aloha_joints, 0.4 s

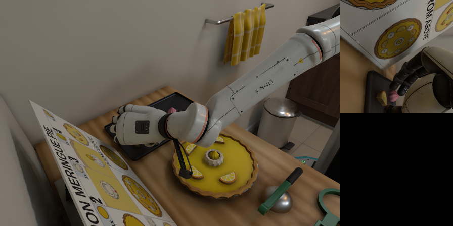R joints 28 64 54 111 -53 -109, 714 -579 898, -35 -65 -68, 75 -63 22, 31, tips 21 40 176, 30 93 178, 6 92 178, -18 94 173, -39 96 155. Torso joints 517. Camera 991 -122 1370, -56 -57 -60, -68 73 -6
[0.491, 1.124, 0.947, 1.930, -0.929, -1.900, 0.23, 0.021, 0.040, 0.176, 0.030, 0.093, 0.178, 0.006, 0.092, 0.178, -0.018, 0.094, 0.173, -0.039, 0.096, 0.155, 0.517]

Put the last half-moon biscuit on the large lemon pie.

[0.492, 1.148, 0.942, 1.908, -0.924, -1.875, 0.15, 0.021, 0.045, 0.176, 0.030, 0.088, 0.178, 0.006, 0.087, 0.178, -0.018, 0.089, 0.173, -0.039, 0.091, 0.155, 0.517]
